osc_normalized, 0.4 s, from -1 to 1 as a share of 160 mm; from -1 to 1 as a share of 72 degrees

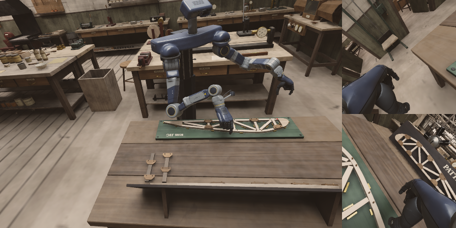R 499 -105 81, 0 1 -100, 98 -18 0, 44, tips 15 6 124, 15 88 126, 7 43 74, -10 40 66, -21 39 60. L 481 444 109, 0 -1 -100, -64 -77 0, 43, tips 15 -7 125, 15 -86 126, 6 -44 74, -10 -40 66, -21 -39 59. Base. Camera 1087 -735 807, -74 35 -58, 49 86 -10

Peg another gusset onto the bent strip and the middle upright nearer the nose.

[-0.009, -0.685, 0.001, -0.001, 0.000, -0.413, 0.04, 0.000, 0.000, 0.000, 0.000, 0.010, 0.000, 0.000, 0.000, 0.000, 0.000, 0.000, 0.000, 0.000, 0.000, 0.000, 0.000, 0.000, 0.000, 0.000, 0.000, 0.000, 0.12, 0.000, 0.000, 0.000, 0.000, 0.000, 0.000, 0.000, 0.000, 0.000, 0.000, 0.000, 0.000, 0.000, 0.000, 0.000, 0.000, 0.000, 0.000]
